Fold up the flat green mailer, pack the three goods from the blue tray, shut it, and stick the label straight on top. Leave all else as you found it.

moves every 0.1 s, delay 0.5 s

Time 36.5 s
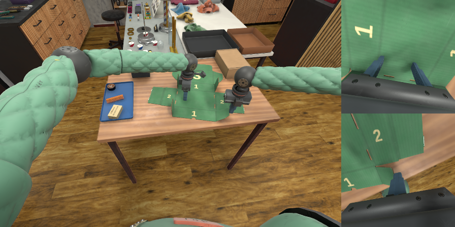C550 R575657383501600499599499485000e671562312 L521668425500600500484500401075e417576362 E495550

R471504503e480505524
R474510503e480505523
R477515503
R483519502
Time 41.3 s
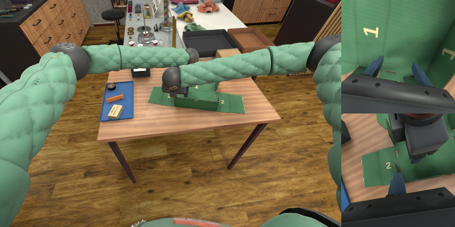C550 R505650407507586550599501485000e619565358 L522656426500600500485500401077e417569362 E495550

L485526524
L493531510
L497526503
L499515499
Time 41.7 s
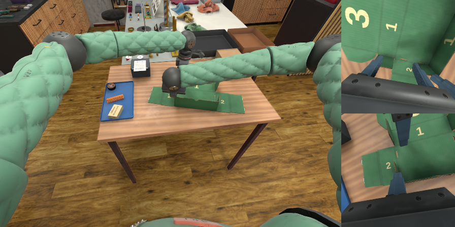C550 R505649407507586550599501485000e619565359 L516646439500600500485500401081e417565363 E495550

hold
L499499499
hold
hold
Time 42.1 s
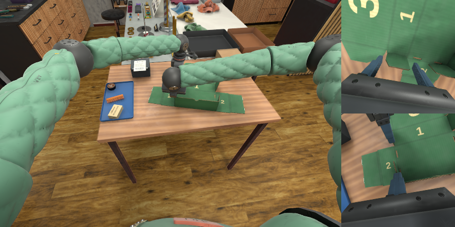C550 R505649407507586550599501485000e619565358 L511657447500600500484500401081e421571362 E495550

hold
L499496494
L498492488e496497499
L496484483e491492500
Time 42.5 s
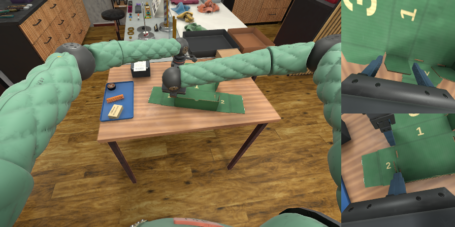C550 R505650407507586550599501485000e619565358 L511660447500600500484500401081e422573362 E495550

L496478480e489491500
L496479474e486493499
L495481470499500500478e483492498
L495486469e485495498
L495492471e488499498
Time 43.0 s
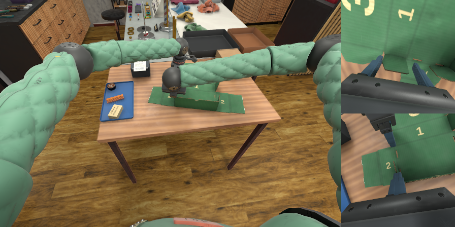C550 R505650407507586550599501485000e619565358 L511659445500600500485500401082e419572362 E495550

L496498477
L497501482
L497503485
L497505484
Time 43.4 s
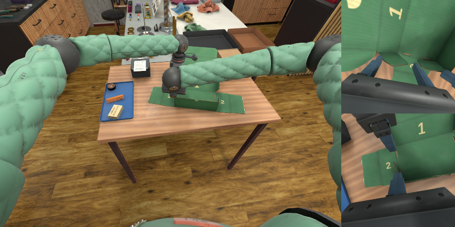C550 R505650407507586550599501485000e619565358 L509650436500600501485501401082e410566361 E495550

L497506484
L497507485
L498507491
L499507495
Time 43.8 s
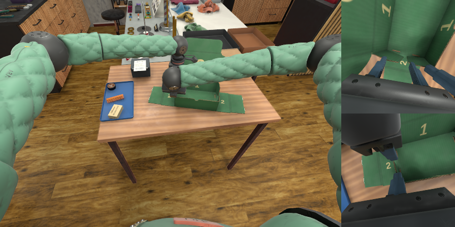C550 R505649407507586551599501485000e620565359 L508648427500600501485501401062e404564360 E495550

L499507498
R500510498 L499508498
R500503493 L499508498
R500493486
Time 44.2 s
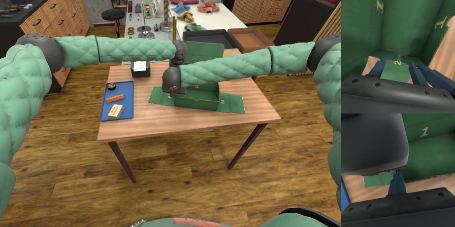C550 R505649407507586551599501485000e619565359 L507650421500600501485501401062e401565359 E495550

R507482477497500500500
R517472473496500500500e521486490
R531478474494500501500e531485483 L499508498
R543488477492500501500e541491475
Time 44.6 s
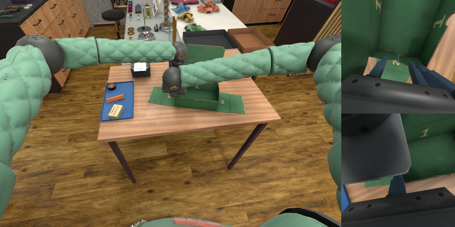C550 R505649408507586551599501485000e620565359 L507651421500600501485501401060e400566359 E495550

R550497486491500501500e545495470
R552498495490500501500e542495469
R551501502489500501500e538495470
R549502506489500501500e533496472
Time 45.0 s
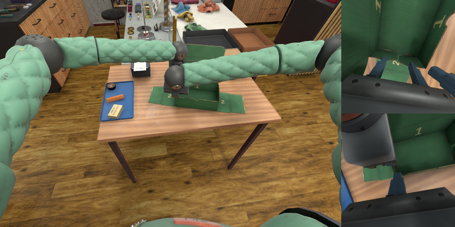C550 R509643399507588548599500485000e625562356 L507651420500600500485500401060e400565358 E495550

R551502508489500501500e530498472
R550502508490500502500e525500474
R551501508490500502500e523498475
R551502508490500501500
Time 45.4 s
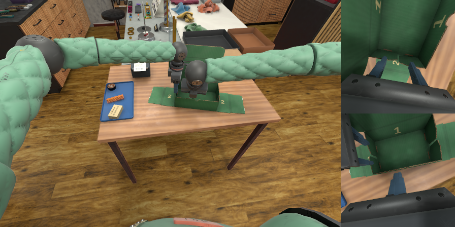C550 R528641394506593537599500485000e643558343 L507652420500600500485500401060e400566359 E495550

R550501509490500501500
R550503509490501501500
R550506510492500501500e511502485
R549509512493500500500e508502490
